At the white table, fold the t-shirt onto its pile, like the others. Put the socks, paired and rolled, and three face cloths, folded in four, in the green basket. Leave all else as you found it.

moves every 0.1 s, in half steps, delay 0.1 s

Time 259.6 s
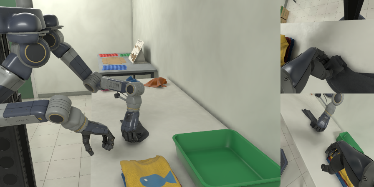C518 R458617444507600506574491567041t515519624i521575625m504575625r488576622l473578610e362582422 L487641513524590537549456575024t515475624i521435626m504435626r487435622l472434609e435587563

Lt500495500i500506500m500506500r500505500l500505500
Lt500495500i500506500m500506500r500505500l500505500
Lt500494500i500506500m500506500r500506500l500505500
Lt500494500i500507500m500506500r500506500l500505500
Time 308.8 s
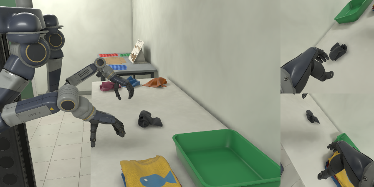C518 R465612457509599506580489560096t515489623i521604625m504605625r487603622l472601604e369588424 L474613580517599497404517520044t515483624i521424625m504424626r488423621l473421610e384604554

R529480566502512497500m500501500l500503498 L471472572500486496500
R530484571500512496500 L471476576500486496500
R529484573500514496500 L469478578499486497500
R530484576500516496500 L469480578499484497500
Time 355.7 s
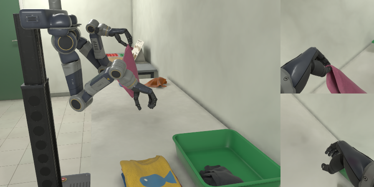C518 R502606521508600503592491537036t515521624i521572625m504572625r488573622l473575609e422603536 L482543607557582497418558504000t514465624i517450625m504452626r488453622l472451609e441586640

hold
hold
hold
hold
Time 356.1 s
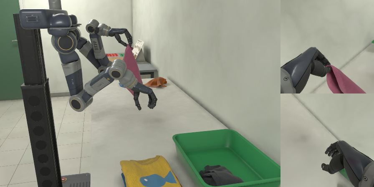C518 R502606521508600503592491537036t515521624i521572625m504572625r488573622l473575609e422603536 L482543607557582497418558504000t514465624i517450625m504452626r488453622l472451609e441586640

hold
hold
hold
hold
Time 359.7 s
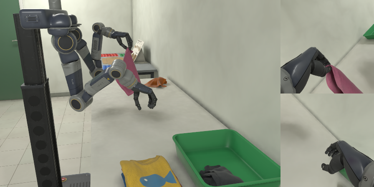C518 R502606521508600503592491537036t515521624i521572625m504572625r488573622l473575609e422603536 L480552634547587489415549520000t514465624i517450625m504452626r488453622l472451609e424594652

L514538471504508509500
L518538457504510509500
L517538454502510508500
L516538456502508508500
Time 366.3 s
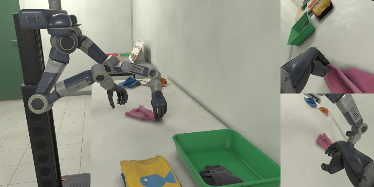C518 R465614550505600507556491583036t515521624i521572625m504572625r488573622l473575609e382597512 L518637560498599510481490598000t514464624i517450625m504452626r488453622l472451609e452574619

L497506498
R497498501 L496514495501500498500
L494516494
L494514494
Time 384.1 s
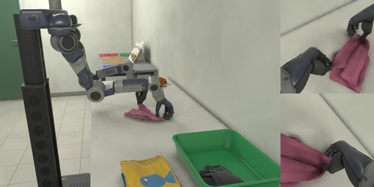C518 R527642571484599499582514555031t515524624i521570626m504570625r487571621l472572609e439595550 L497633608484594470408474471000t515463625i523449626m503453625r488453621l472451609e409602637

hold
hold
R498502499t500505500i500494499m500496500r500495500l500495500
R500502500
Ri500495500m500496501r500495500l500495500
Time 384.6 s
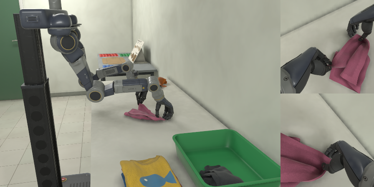C518 R527642571484599499582514555030t515524624i521570626m504569625r487570621l472572609e439595550 L497633608484594470408475471000t515463625i523449626m503453625r488453621l472451609e409602637

R499502502t500504500i500497500m500497501r500495500l500495500
Rt500504500i500497500m500496500r500495500l500495500
R499502502i500496500m500496500r500495500l501495500
R500502500t500504500i500496500m500496500r500495500l501495500
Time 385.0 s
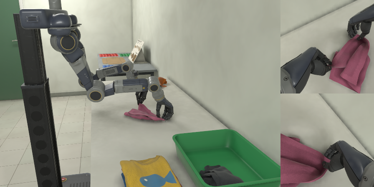C518 R528643571484599499582514555017t515530624i521563625m504562625r487562621l472564609e439595550 L497633608484594470408474471000t515463625i523449626m503453625r488453621l472451609e409602637

R500502500t500504500i500496500m500497501r500495500l500496500
Rt500504500i500496500m500497501r500495500l500496500
R500502500t500505500i500496500m500496501r500495500l500496500
Rt500505500i500495500m500496500r500495500l500496500
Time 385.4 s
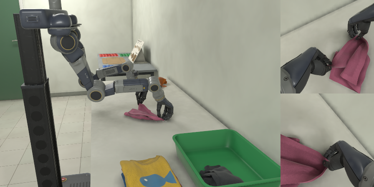C518 R528643572484599499582514555009t515534625i521558625m504557625r487556622l472559609e440595550 L497633608484594470408474471000t515463625i523449626m503453625r488453621l472451609e409602637

R498504499t500506500i500495500m500496500r500495500l500496500
Rt499506499i500495500m500496500r500495500l500496500
Rt499507499i500495499m500496500r500495500l500495500
Rt499505499i500494499m500495500l500495500
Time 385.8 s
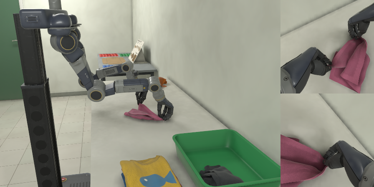C518 R528643572484599499582514555000t516537625i521553626m504552625r487550622l472553609e440595550 L497633608484594470408475471000t515463625i523449626m503453625r488453621l472451609e409602637

R497502501t499503499m500495500
Rt500513496i500495498m500498499
Rt501523492i499490496m500496497
Rt503530487i499488494m501494496
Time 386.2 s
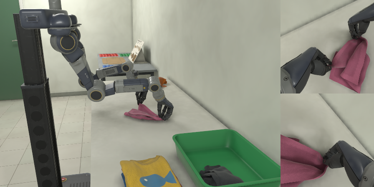C518 R528643572484599499582514555000t516538625i521548625m504549626r487547622l472549609e440595550 L497633608484594470408474471000t515463625i523449626m503453625r488453621l472451609e409602637

R497496498
R493486496502504501500t504525488
R489476495503508502500t503519491i494490496m500494497
R487468494504510500500i494492496
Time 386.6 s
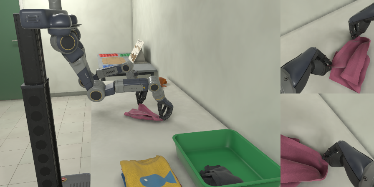C518 R528642571483599500583514554000t515549622i525546624m505549625r487547622l472548609e440595550 L497633608484594470408474471000t515463625i523449626m503453625r488453621l472451609e409602637

R488466492503510499500t503518491i496489495
R490466494502510501500i499487494
R490472496503508502500
R495484497i495490495
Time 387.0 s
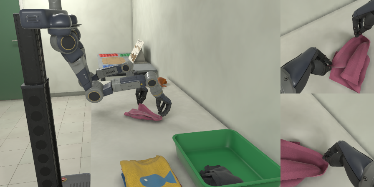C518 R525635570483598503587513548000t515551622i525546624m504550625r487547622l472548609e437596550 L497633608484594470408475471000t515463625i523449626m503453625r488453621l472451609e409602637

Rt503517491i494491496m500492496
R498498499
Ri497488494
Rt503499501i502499500m502499500r500504500l500504500
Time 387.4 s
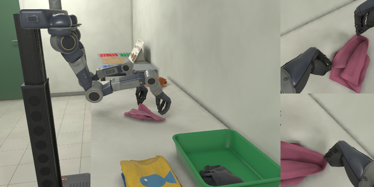C518 R525633570482598505587513547000t512551621i519548625m502550625r487547622l472548609e437596550 L497633608484594470408474471000t515463625i523449626m503453625r488453621l472451609e409602637

Rt502494502i501503501m502500500
Rt500492502i498505502m501501500
Rt500493501i500503501
Rt500494501
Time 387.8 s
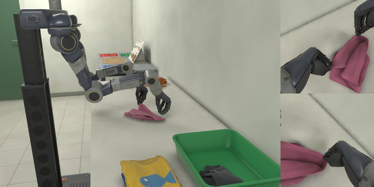C518 R525633570482598505587513547000t513550622i522549625m504551626r487550622l472552609e437596550 L497633608484594470408475471000t515463625i523449626m503453625r488453621l472451609e409602637

Rt500495500i501501500
Rt499497500m499500500
Ri502502501
R496500500499496494500t499493501i502506501m499504501r500503500l500503501
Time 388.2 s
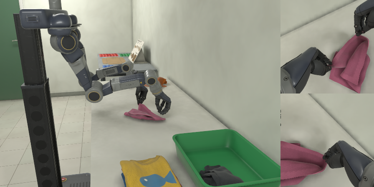C518 R525633570482598505587513547000t513549620i523548625m503550625r487551622l472552609e437596550 L497633608484594470408474471000t515463625i523449626m503453625r488453621l472451609e409602637

R496504500499492487500t498484503i502514504m499511502r500509500l499510501
R496504500496492483500t498476502i502521503m499516502r500513500l500512500
R494504498496492483500t499480501i501516501m500514500r501509499l501513499
R494506498499490483500t501489500i498509499m501509499r500510500
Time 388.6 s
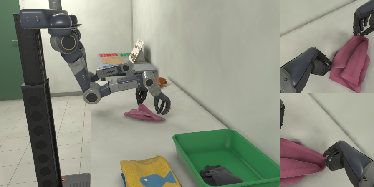C518 R525634570490599502586508550011t512535622i525561628m502560627r487559622l472561610e434598548 L497633608484594470408474471000t515463625i523449626m503453625r488453621l472451609e409602637

R494506498499490483500t502496501i498503499l500506500
R496510500498494489500t502500501i498500499m501501500
R498516499i498499499r500501500l500501500
R498518499t501501501
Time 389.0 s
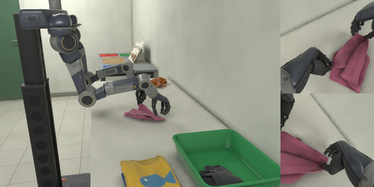C518 R524635570501600501583499556030t513524623i523569627m503569626r487568621l472570609e429600545 L497633608484594470408474471000t515463625i523449626m503453625r488453621l472451609e409602637

R498518499
R497518501
R497518501
R498512499t501501500i499500499m501499499
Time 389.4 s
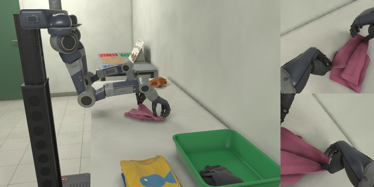C518 R524640570501600500583499556028t514525624i522568626m503569626r487568621l472570609e428601544 L497633608484594470408474471000t515463625i523449626m503453625r488453621l472451609e409602637

hold
hold
hold
R497500501t501502500i500499500r500495500l500495500
R497502501t501506499i500497500m500499500
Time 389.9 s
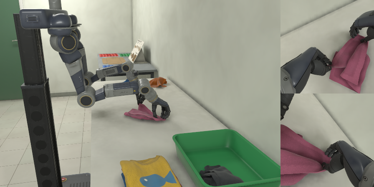C518 R524642570501600500583499556027t515526624i521568625m504567625r487568621l472570609e428601544 L497633608484594470408474471000t515463625i523449626m503453625r488453621l472451609e409602637

R498506499t501510498i500494499m500497499
R498508499t501507498r500497500l500498500
R498506499t500502500i500498500m500498500l500498500
R498508499t500498501r500498500l500498500
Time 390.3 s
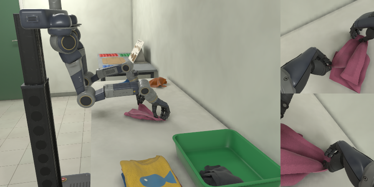C518 R524643570501600501583499556017t516533623i521564625m504566624r487563621l472565609e427601544 L497633608484594470408474471000t515463625i523449626m503453625r488453621l472451609e409602637

Ri500501501r500498500l500498500
Rt499497501r500498500l500498500
R497508498m500500501
Rr500499500l500499500
Rr500499500l500499500
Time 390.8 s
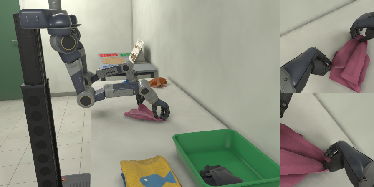C518 R525643570502600501583498556015t516533623i521562625m504564625r487559621l472561609e428601544 L497633608484594470408475471000t515463625i523449626m503453625r488453621l472451609e409602637

Rr500499500
hold
Rl500499500
hold
Rt500501500i500499500m500499500
Rt501509498i500495499m500497499
Rt502518494i500491497m500494498r500499500
R497506498t502520492i500490496m500494498
Rt501515494i499492497m500495499r500498500l500499500
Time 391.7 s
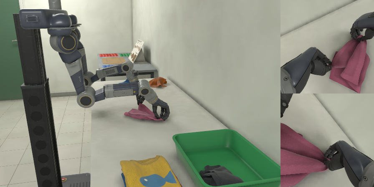C518 R525643570502600501583498556002t516541621i521558624m504559623r488558621l472560609e428601544 L497633608484594470408475471000t515463625i523449626m503453625r488453621l472451609e409602637

R497506498
Ri499491497l500498500
R497508498t502514494i500490497m500496499r500499500
Rr500499500l501498500
Rt502515494r500499500
Ri500489497m500496499r500499500
Rr500499500l500499500
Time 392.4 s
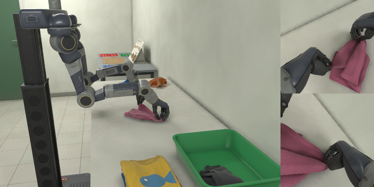C518 R525643570502600501583498556000t516542622i521557624m504557624r488555621l473557609e428601544 L497633608484594470408475471000t515463625i523449626m503453625r488453621l472451609e409602637

Rt501516493m500495499r500498500l500499500
R496508500t501517493i499489496l500498500
Ri499488496r500498500
Rt501518492m501495498
Rl500499500
Rr500499500
Rm500495498
Rt501519492
hold
R498496499501502503500i499488495
R496488495502504508500i499487495m500494498l500499500
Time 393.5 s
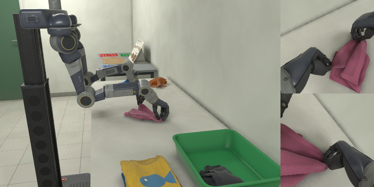C518 R525643570502600501583498556000t516541622i521557625m504556624r488552621l473554609e428601544 L497633608484594470408475471000t515463625i523449626m503453625r488453621l472451609e409602637

R494482491504506512500r500499500
R494474491504508512500t502519492
R494468494504510512500
R496466495507510512500i499486495l500499500
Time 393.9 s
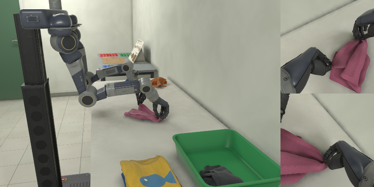C518 R524639568494600503585503552000t516542622i521557625m504555624r488551621l473553609e430600545 L497633608484594470408474471000t515463625i523449626m503453625r488453621l472451609e409602637

R498474496505508510500t502519491m501494498
R499486497t502520491
Rr500499500
Ri500486495
